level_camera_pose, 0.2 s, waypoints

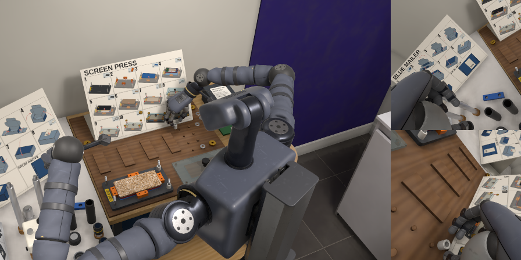R 14 1261 1391, -8 99 12, -84 0 -55, 26, tips 14 26 124, 24 68 125, 6 67 125, -10 40 66, -22 39 60. L -286 990 845, 0 100 0, 54 0 -84, 14, tips 15 -27 124, 15 -67 125, 6 -43 74, -10 -40 66, -21 -39 60. Base. Camera 1311, 5 68 73, 100 -7 0
R504815598492599512416500445026t500500500i500500500m500500500r500500500l500500500 L429748461500600500554500416014t500500500i500500500m500500500r500500500l500500500 B500500500

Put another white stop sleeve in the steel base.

R504819598492599512416500445026r500501500 L428748461l501500500
